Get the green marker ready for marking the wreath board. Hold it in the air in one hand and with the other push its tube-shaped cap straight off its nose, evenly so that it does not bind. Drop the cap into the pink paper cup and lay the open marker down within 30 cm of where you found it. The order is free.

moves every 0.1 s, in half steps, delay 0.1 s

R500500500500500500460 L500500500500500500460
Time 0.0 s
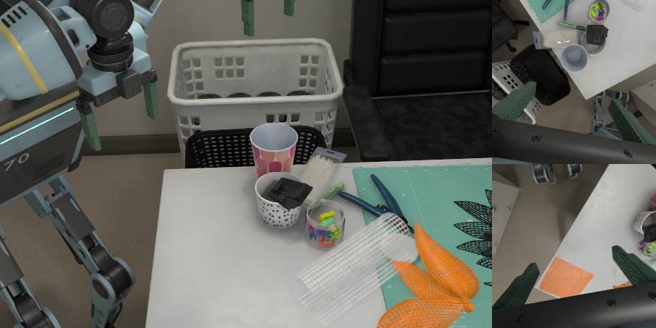C538 R447643456501600500569500573110e383612419 L510630530501600499432500427110e465600588

R506506503504504501460 L506510499500494500460
R515514508510510501460 L516526498500486502460
R525524513518518500460 L529546498499476504460
R534534518524524501464 L537560495499468504460
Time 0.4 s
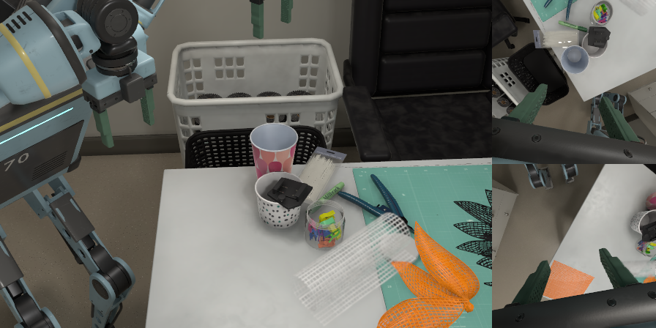C538 R450646458501600507574494567060e385614418 L513636529499600499440499420064e467601588

R536536521526526501500 L541566493501464504467
R538536521526526501500 L543566493501464504500
R538536521526528499500 L543566493499464504500
R538536521526528499500 L541566493499462504500e535532492
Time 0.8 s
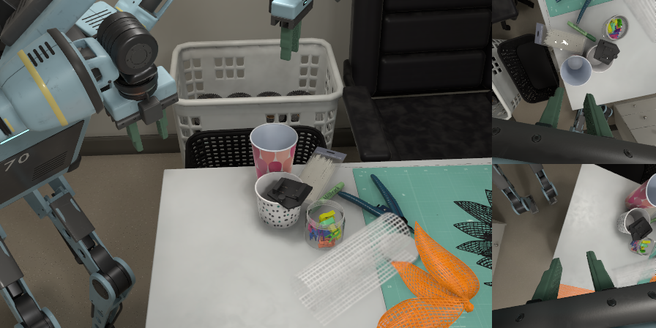C538 R458654463503596527586483548038e389622416 L522650528496600499464497407031e473604585

R538534519526526499500 L541568495499462504500
R540534519526526501500 L543568495499464504500
R540534521528526502500 L541566493499464504500
R540534519528528500500 L541566493499462504500
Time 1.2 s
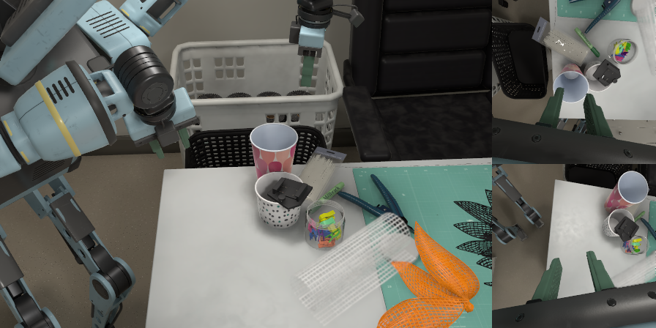C538 R467662467510589545594477526038e392631413 L532665526493600497492496400031e480610581

R540534519526528499500e504534486 L543568493499462504500
R540534519526526501500e505534491 L543568493499464504500
R540534519526526501500 L541568493499464504500
R540532517526528499500 L539568493500462502500e529536481
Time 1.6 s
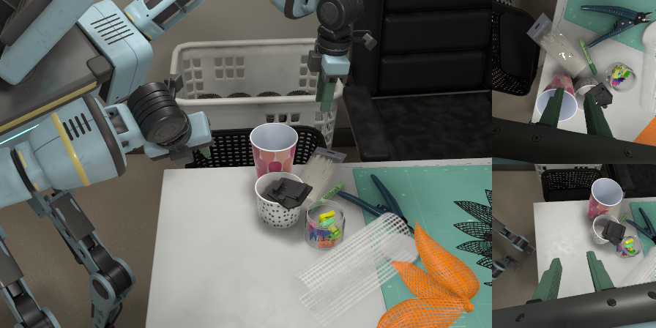C538 R476669471520578559597475501038e394639411 L541680525490599494520497402031e487616575

R540532517526528499500 L533570492500462502500e530542486
R540532517528526502500 L527574491499464504500
R540532517528526502500 L521578491499464504500
R542532515526528499500 L516580488499464504500
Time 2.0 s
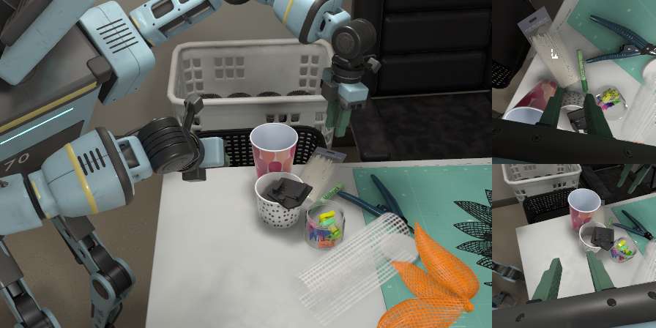C538 R485676475533565568594478476038e395649409 L547697523489599491547498412031e493624571

R540532515526528499500 L508584487499464504500
R540532517526526499500 L500588486499464504500e519542492
R537528513524522501500 L495580489499468504500e514538500
R529522510518518500500 L495564491500474502500
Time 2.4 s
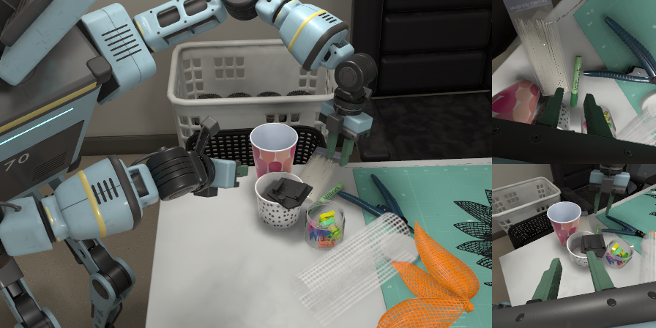C538 R494683478546552572588485454038e397658410 L548715520488599488569500428031e497633568

R517512506510512499500 L495538493500484500500
L496514498
R500502500
R500502500500500500500
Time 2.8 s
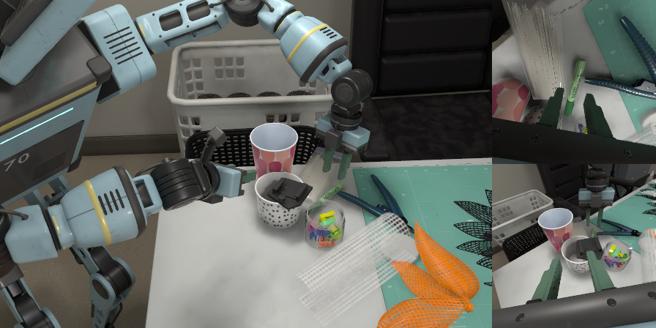C538 R496685479550548572585487449038e397660410 L547720519489599487574500433031e497634568

hold
hold
L511520509
L522540517
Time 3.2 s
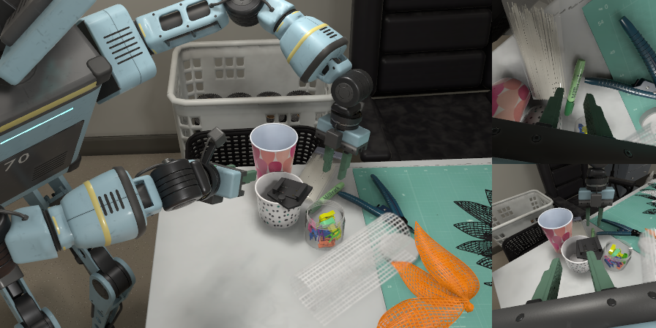C538 R496685479550548572585487449038e397661410 L548722520489599487574500433031e498636567

R500500500 L522548517
L513544510
L503540504
L500536500
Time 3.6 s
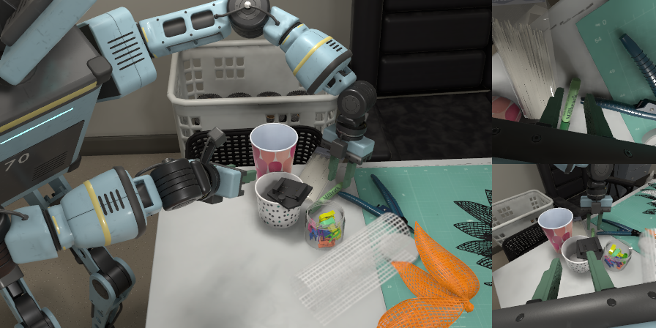C538 R496685479550548572585487449038e397661410 L551732522488599487574500433031e500642566

L502522500
L502508500
hold
L498500500500500500469
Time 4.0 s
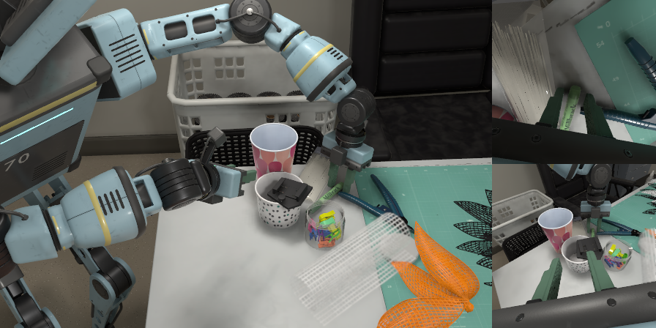C538 R496685479550548572585487449038e397661410 L552735522489599487574500433031e500644565

hold
hold
hold
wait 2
R504502501502502500500 L504478502
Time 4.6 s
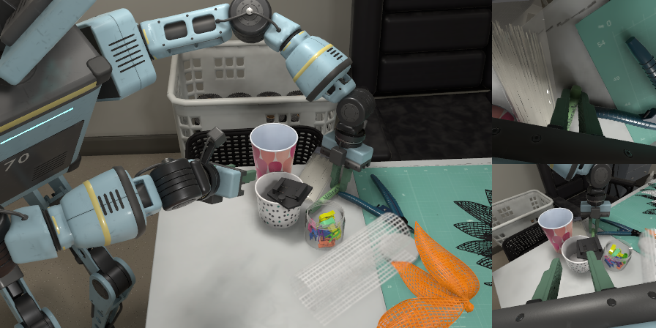C538 R496685479550548572585487449038e397661410 L551735522488599487574500433014e500644565

R508506503504504501500 L505452505498502502500
R509508505506506501500 L507428507
R513510506510510501500 L511412509498500502500
R518512504512512500500 L511404511498500504500
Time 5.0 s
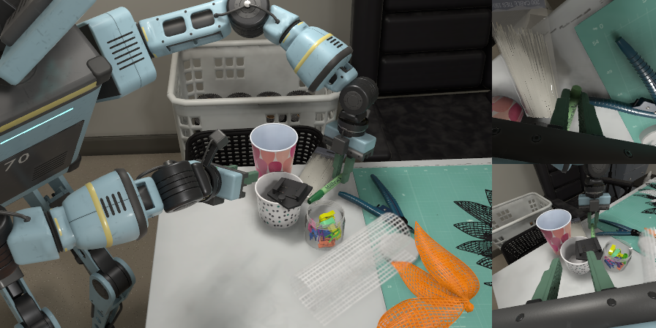C538 R498686480553546572583490445038e397663411 L553723523488598486573500432014e498638569

R518514504512512500500 L505406509
R519516507512512500500 L489408495498500504500
R519514507512512500500 L468418480498500504500e481454510
R515514506512512502500 L446442463498502504500
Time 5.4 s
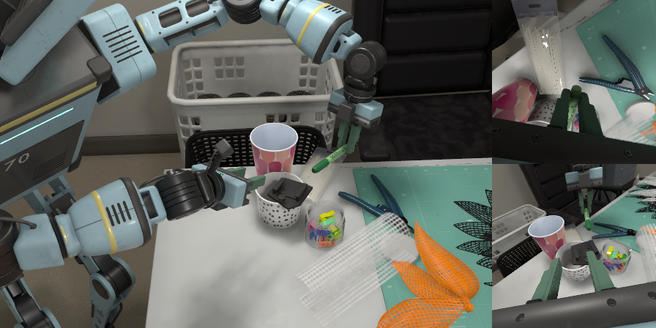C538 R502690481559539571578495437038e398667412 L552702524486598484573500432014e495630572

R514510504510510501500 L430466449498502504500
R512508504506508501500 L424484444498500504500
R508506501504506501500 L426496446496500503500
R504504501 L437500454
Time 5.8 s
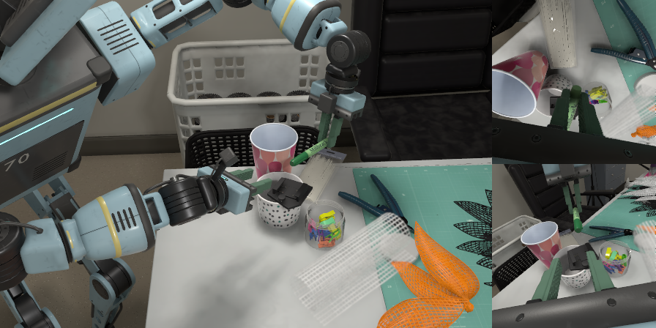C538 R505692482564535569573500432038e399669413 L537696513483597482573500432014e491623574

L456500468
L478498483
L495500495
hold
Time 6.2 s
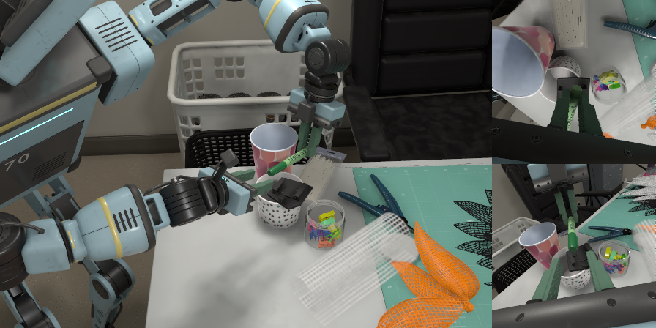C538 R505692482564535568573500431038e399669413 L529695507483597481573500432014e490621574

hold
R511500511
R521502523
R526504532498500502500
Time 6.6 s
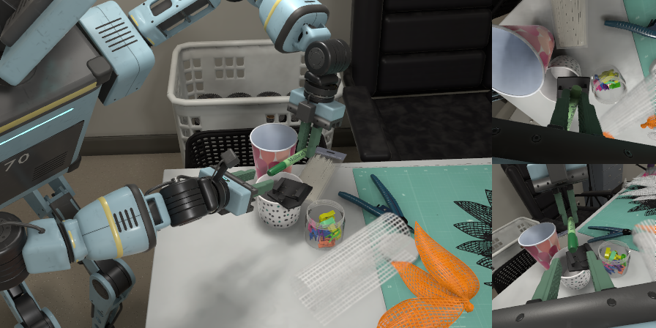C538 R506692483564535568573500431038e401670416 L529695507483597481573500432014e490621574

R526504530498502502500
R523502525
R520504519
R511502511
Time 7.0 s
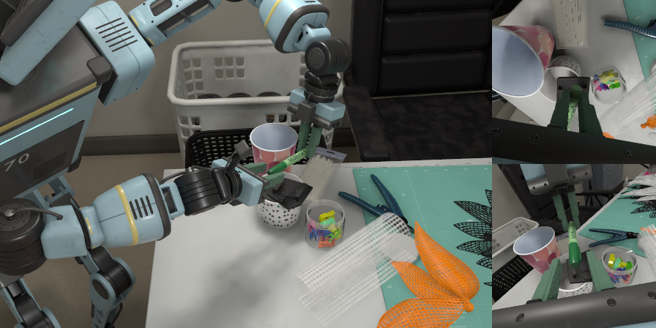C538 R512693489564536568572500431038e405670423 L529696507483597481573500431014e490621574

R503500504
hold
R500500498500500500462
hold
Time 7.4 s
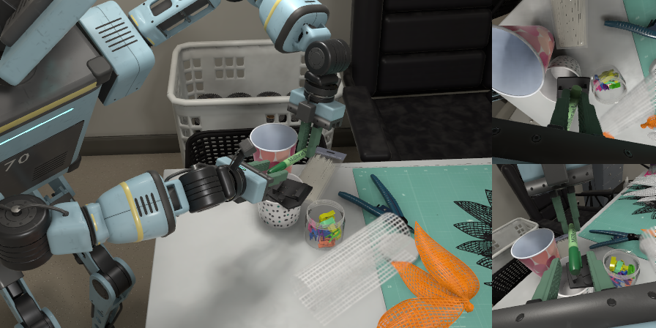C538 R513693490564536568572500431037e406670424 L529696507483597481573500432014e490621574

hold
hold
hold
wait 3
R493500495
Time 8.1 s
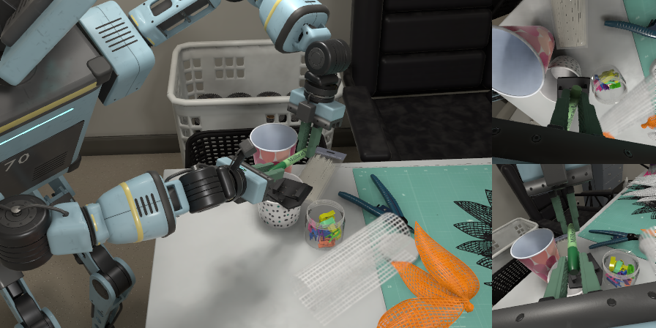C538 R513693490565536568572500431018e406670424 L529696507483597481573500431014e490621574

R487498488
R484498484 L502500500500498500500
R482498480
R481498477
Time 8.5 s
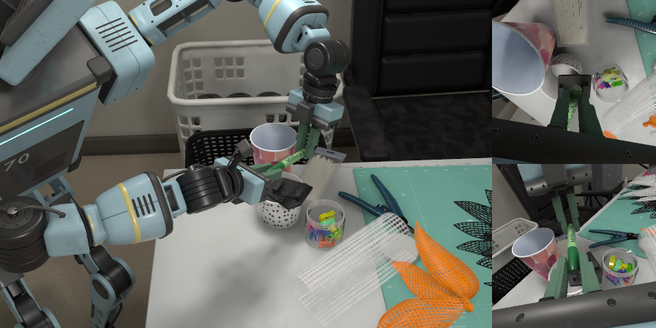C538 R511693488565536567572500431018e404669421 L528696506482596481572500431014e490621574

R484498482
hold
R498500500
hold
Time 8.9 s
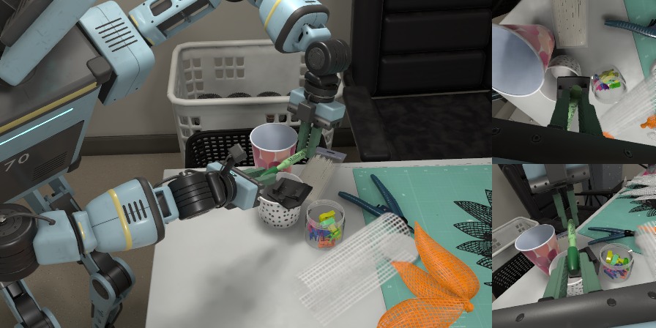C538 R508692485564536568572500431019e402669418 L529695507482597481573500432014e490621574

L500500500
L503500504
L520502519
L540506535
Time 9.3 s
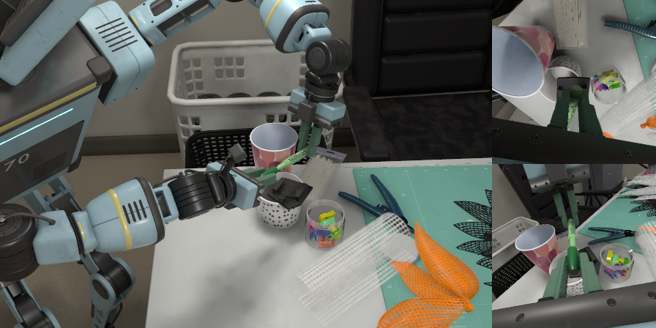C538 R508692485564536568572500431019e402669418 L530696509482597481573500432014e491622574

L564510551502500498500
L581514557505500495500
L582534553507500493500
L571556543507498493500
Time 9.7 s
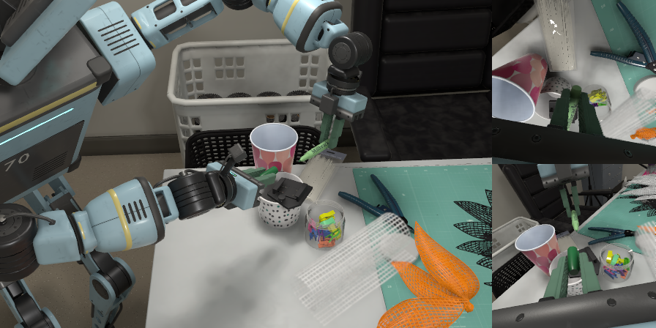C538 R508692485564536568572500431018e402669418 L546700520485598484573500432014e494628573

L545582526507498495500
L517600508505500495500e519536476
L501602496
L495592493502500496500
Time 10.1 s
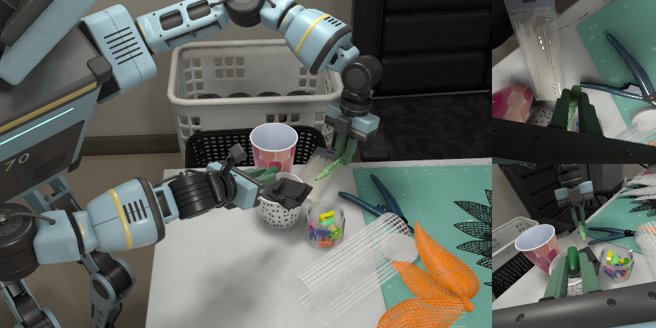C538 R508692485564536568572500431018e402669418 L552720523488598487573500432014e498637568

L495572495
L496548498
L498536498
L500530498
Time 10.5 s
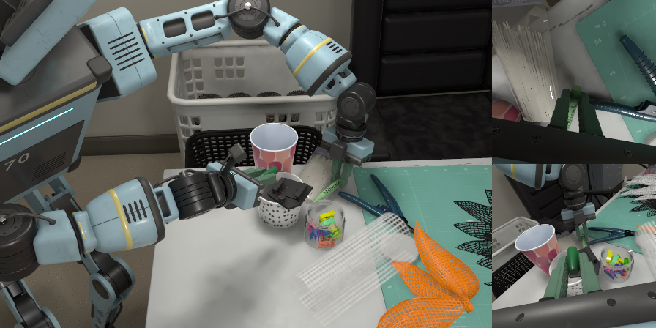C538 R508692486564536568572500431018e402669418 L552732522489599488573500432014e500643565

L500518500
hold
hold
L500500500500500500514
R500500500 L500500500
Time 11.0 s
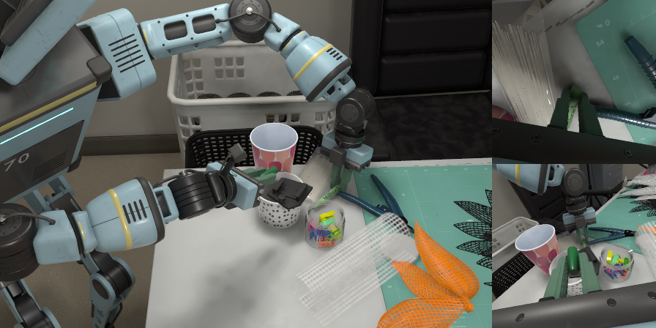C538 R508692485564536568572500431018e402669418 L551735522489599488573500432014e500644565

hold
hold
hold
hold
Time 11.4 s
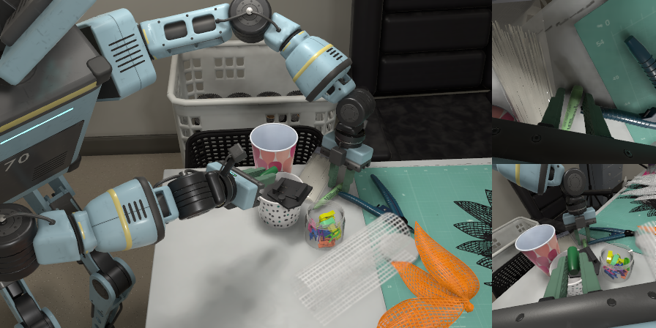C538 R508692486564536568572500431018e402669418 L551735522489599488573500432028e500644565

hold
hold
L500474500498500502500
L500444500
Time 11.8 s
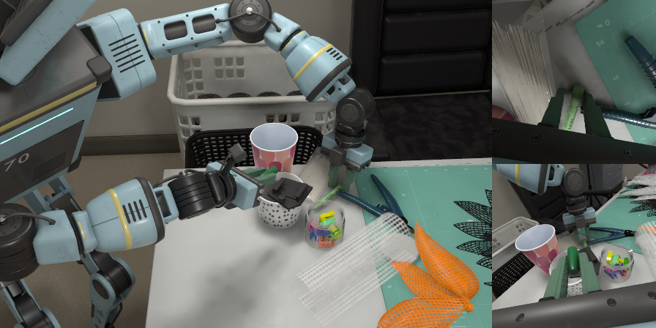C538 R508692485564536568572500431018e402669418 L551734522489599488573500432028e500643566

L498416498498500504500
L493400493495500505510
L482396484493500505500
L467402474493500507500e480450514
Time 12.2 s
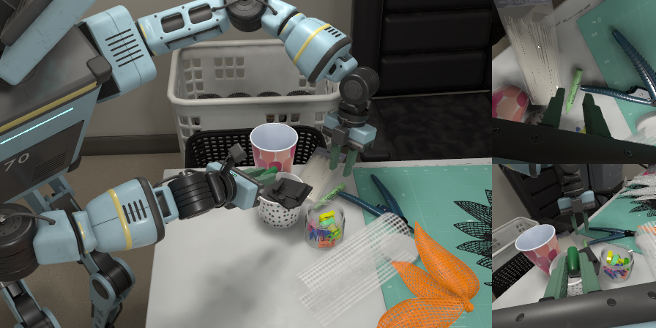C538 R508692485564536568572500431018e402669418 L550715521486598485574500432038e497634570

L447418457493502509500
L430438445493502509500
L421458438491500509500
L416474433491500509500e491484509
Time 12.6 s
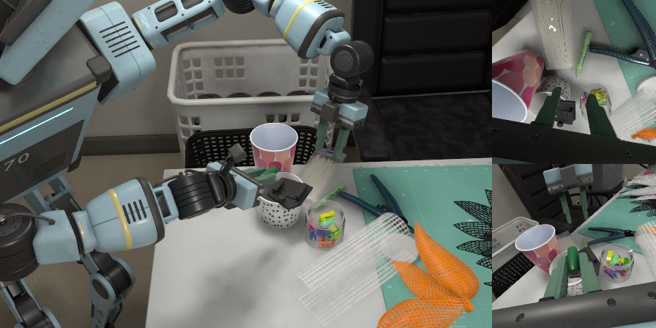C538 R508692485564536568572500431018e402669418 L538698511481596479573500432038e493625573

L414482431491502509500e495494505
L416486431491502507500e496492498
L427488440493500507500e497490492
L440490450495500505500e498490488
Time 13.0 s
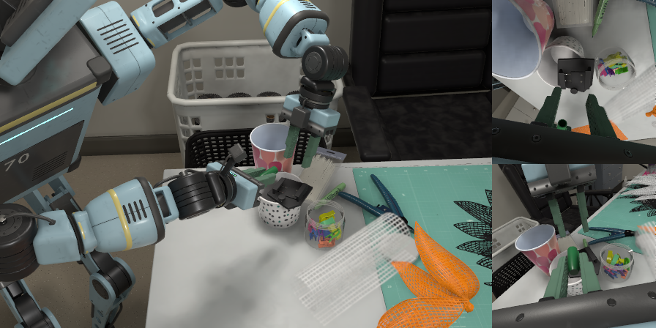C538 R508692486564536568572500431018e402669418 L519695496475593473572500431038e492623572

L458494462e501498490
L471496472e505506495
L486498484e504508499
L497500496e502504500
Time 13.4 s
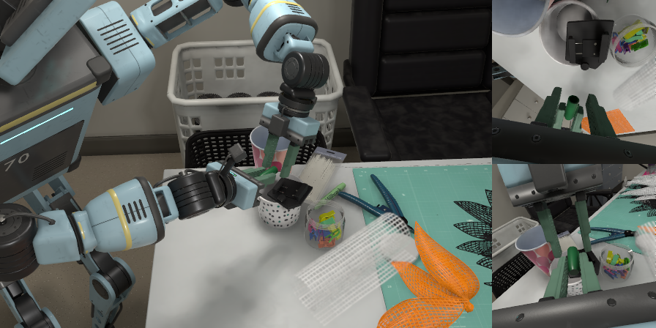C538 R508692485564536568572500431018e402669418 L510693489473592472572500431038e492623571

hold
L500500500
L500500500500500500462
hold
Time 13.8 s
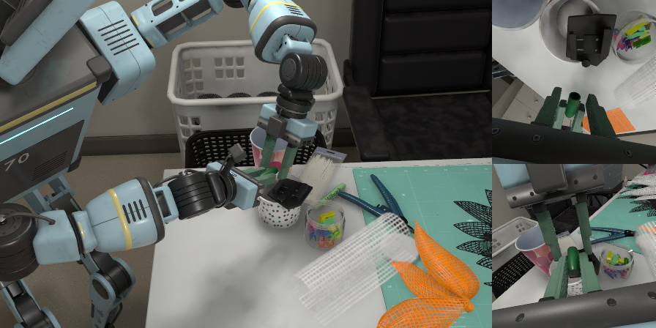C538 R508692485564536568572500431018e402669418 L510693488473592472572500431030e492623571

hold
hold
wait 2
R500500498500500500527
hold
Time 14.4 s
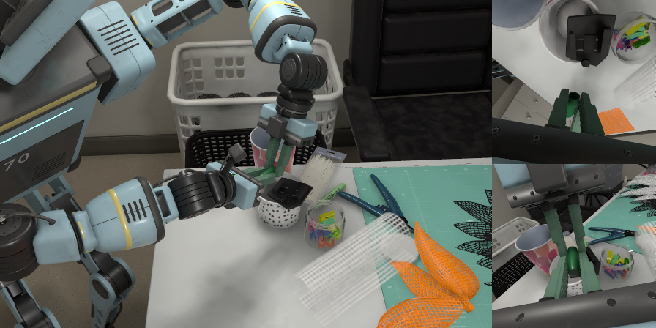C538 R508692486564536568572500431018e402669418 L510693488474592472573500431018e492623571

hold
hold
R500500502
hold
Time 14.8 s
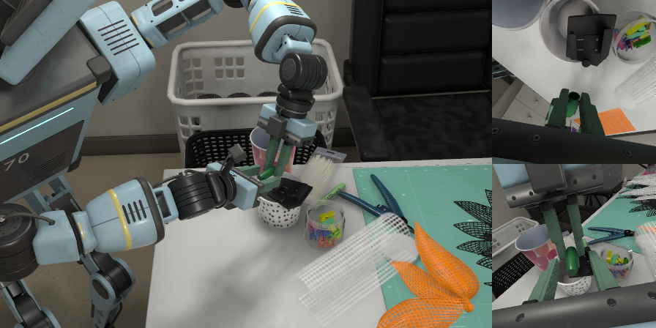C538 R508692485565536568572500431045e402669418 L510693488473592472572500431018e492623571

R491498491 L509502509
R475496473 L525504525
R463494461 L528500550498500502500
R461494461e464486453 L518490579
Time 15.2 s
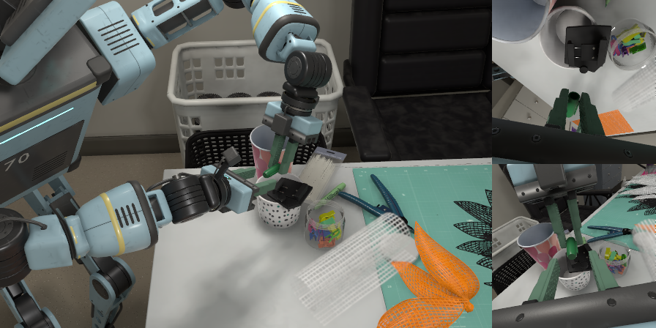C538 R504692480565536567572500431045e398668412 L514694494473592471572500431018e492626575

R471494472 L506482598498500502500
R485498488 L495478602
L491488600499502504500
L492508598499502504500
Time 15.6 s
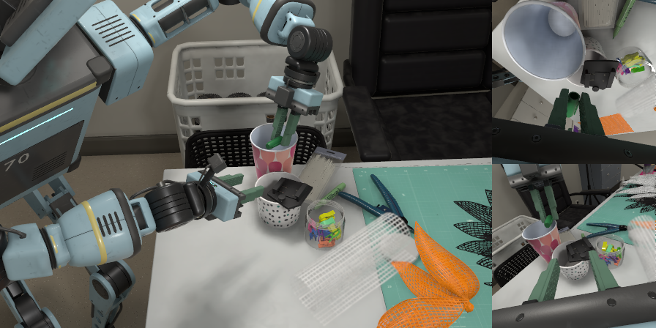C538 R499691476565536568572500431045e394666407 L514690516472591470572499431018e487634596

R502500500 L495526584
L499534558
L500528532
R500500498 L500514512
